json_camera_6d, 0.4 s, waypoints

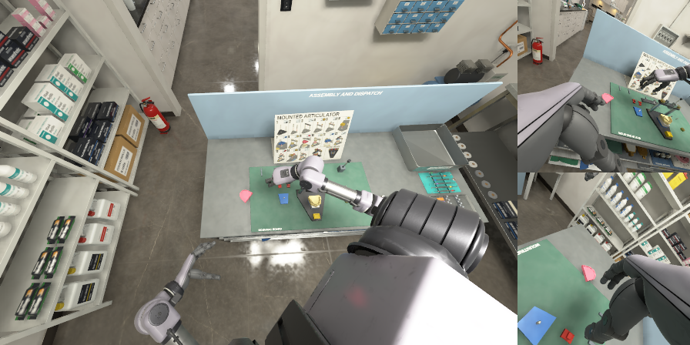R 97 52 839, -3 24 97, -99 10 -6, 71, tips 15 4 125, 24 89 125, 5 89 125, -11 40 66, -27 38 60. L -165 325 641, 82 8 57, 32 76 -57, 96, tips 15 12 123, 26 -105 124, 5 -106 125, -16 -106 122, -40 -102 103. Base. Head -48 66. Camera 962, 0 -41 -91
{"right": {"position": [0.097, 0.052, 0.839], "rotation": [0.107, 0.966, -0.235, -0.994, 0.096, -0.059], "gripper": 0.071, "thumb": [0.015, 0.004, 0.125], "index": [0.024, 0.089, 0.125], "middle": [0.005, 0.089, 0.125], "ring": [-0.011, 0.040, 0.066], "little": [-0.027, 0.038, 0.060]}, "left": {"position": [-0.165, 0.325, 0.641], "rotation": [0.474, -0.648, -0.596, 0.321, 0.758, -0.568], "gripper": 0.096, "thumb": [0.015, 0.012, 0.123], "index": [0.026, -0.105, 0.124], "middle": [0.005, -0.106, 0.125], "ring": [-0.016, -0.106, 0.122], "little": [-0.040, -0.102, 0.103]}, "base": [0.000, 0.000, 0.000], "head": [-0.837, 1.152]}

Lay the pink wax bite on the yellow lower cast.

{"right": {"position": [0.089, 0.050, 0.834], "rotation": [0.134, 0.961, -0.243, -0.990, 0.121, -0.066], "gripper": 0.077, "thumb": [0.015, 0.001, 0.125], "index": [0.024, 0.093, 0.125], "middle": [0.005, 0.093, 0.125], "ring": [-0.011, 0.040, 0.066], "little": [-0.027, 0.038, 0.059]}, "left": {"position": [-0.165, 0.325, 0.641], "rotation": [0.472, -0.652, -0.594, 0.329, 0.755, -0.567], "gripper": 0.096, "thumb": [0.015, 0.012, 0.123], "index": [0.026, -0.105, 0.124], "middle": [0.005, -0.106, 0.125], "ring": [-0.016, -0.106, 0.122], "little": [-0.040, -0.102, 0.103]}, "base": [0.000, 0.000, 0.000], "head": [-0.837, 1.152]}
